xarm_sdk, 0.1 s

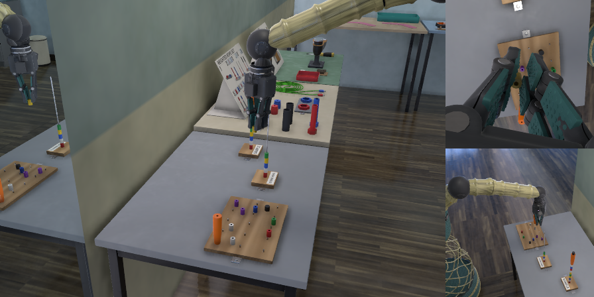R 872 -105 263, 0 0 -100, -98 20 0, 12. Camera 319 962 744, 48 -76 -43, -84 -54 1
arm.set_servo_cartesian([871.8, -105.4, 263.5, -179.9, 0.2, -101.7])
arm.set_gripper_position(92)

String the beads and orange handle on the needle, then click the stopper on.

arm.set_servo_cartesian([877.4, -137.0, 306.0, -180.1, -0.1, -102.0])
arm.set_gripper_position(0)
